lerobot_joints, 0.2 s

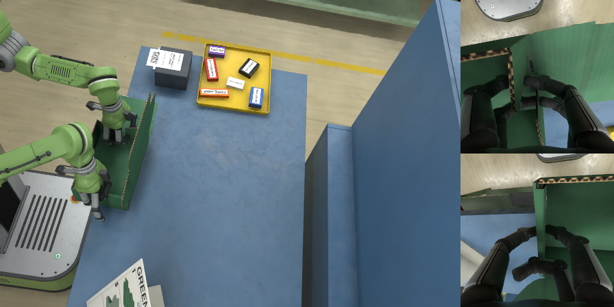R joints -24 -23 24 109 122 127 68, 385 -125 873, 22 -14 -97, 7 99 -13, 4, tips 18 -1 143, 18 19 149, -18 -22 96, -18 -57 147. L joints -15 -25 26 102 142 114 54, 389 118 834, 17 -3 -98, 23 97 1, 0, tips 19 -13 128, 18 -27 135, -18 -6 130, -18 10 129. Torso joints 781. Base. Camera 641 -627 2064, 6 52 -85, 99 11 13
{"right_j1.pos": -23.6, "right_j2.pos": -22.8, "right_j3.pos": 23.8, "right_j4.pos": 109.1, "right_j5.pos": 122.0, "right_j6.pos": 127.0, "right_j7.pos": 68.1, "right_grip.pos": 3, "right_thumb_x.pos": 18.4, "right_thumb_y.pos": -1.0, "right_thumb_z.pos": 142.9, "right_index_x.pos": 18.4, "right_index_y.pos": 18.9, "right_index_z.pos": 148.6, "right_middle_x.pos": -18.4, "right_middle_y.pos": -22.2, "right_middle_z.pos": 96.5, "right_ring_x.pos": -18.4, "right_ring_y.pos": -56.7, "right_ring_z.pos": 146.7, "left_j1.pos": -15.0, "left_j2.pos": -24.7, "left_j3.pos": 25.7, "left_j4.pos": 102.1, "left_j5.pos": 141.9, "left_j6.pos": 113.6, "left_j7.pos": 54.1, "left_grip.pos": 0, "left_thumb_x.pos": 19.4, "left_thumb_y.pos": -13.3, "left_thumb_z.pos": 128.1, "left_index_x.pos": 18.4, "left_index_y.pos": -27.4, "left_index_z.pos": 134.8, "left_middle_x.pos": -18.4, "left_middle_y.pos": -6.1, "left_middle_z.pos": 130.4, "left_ring_x.pos": -18.4, "left_ring_y.pos": 10.1, "left_ring_z.pos": 129.3, "t1.pos": 781.2, "forward.pos": 0.0, "left.pos": 0.0, "turn_left.pos": 0.0}

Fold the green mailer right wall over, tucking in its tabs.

{"right_j1.pos": -24.9, "right_j2.pos": -20.0, "right_j3.pos": 25.5, "right_j4.pos": 103.5, "right_j5.pos": 116.3, "right_j6.pos": 133.4, "right_j7.pos": 64.9, "right_grip.pos": 0, "right_thumb_x.pos": 18.4, "right_thumb_y.pos": 21.8, "right_thumb_z.pos": 125.8, "right_index_x.pos": 18.4, "right_index_y.pos": -1.3, "right_index_z.pos": 142.1, "right_middle_x.pos": -18.4, "right_middle_y.pos": -21.5, "right_middle_z.pos": 97.9, "right_ring_x.pos": -18.4, "right_ring_y.pos": -56.4, "right_ring_z.pos": 146.8, "left_j1.pos": -15.3, "left_j2.pos": -24.4, "left_j3.pos": 25.6, "left_j4.pos": 101.9, "left_j5.pos": 141.9, "left_j6.pos": 113.6, "left_j7.pos": 54.9, "left_grip.pos": 0, "left_thumb_x.pos": 19.1, "left_thumb_y.pos": -27.2, "left_thumb_z.pos": 111.8, "left_index_x.pos": 18.4, "left_index_y.pos": -2.1, "left_index_z.pos": 125.2, "left_middle_x.pos": -18.4, "left_middle_y.pos": 3.9, "left_middle_z.pos": 124.2, "left_ring_x.pos": -18.4, "left_ring_y.pos": -1.0, "left_ring_z.pos": 122.8, "t1.pos": 780.9, "forward.pos": 0.0, "left.pos": 0.1, "turn_left.pos": 0.0}
